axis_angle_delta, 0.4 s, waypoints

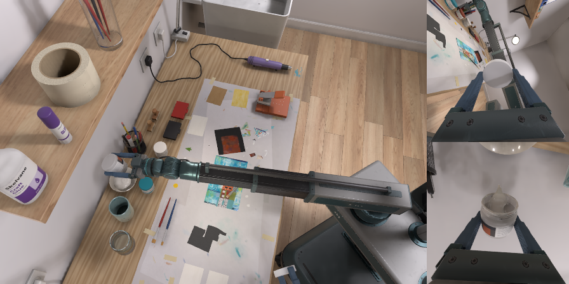R 816 -773 173, 77 -61 -17, 62 78 0, 66. L 486 -140 216, -26 -97 0, -25 7 97, 66. Camera 741 -158 1252, -25 -41 -88, -87 50 1

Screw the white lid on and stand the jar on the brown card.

right position: -0.5 0.5 -1.0; rotation: 0.60 0.80 0.00 2.9; gripper: 5.6
left position: 0.0 0.0 0.0; gripper: 5.6
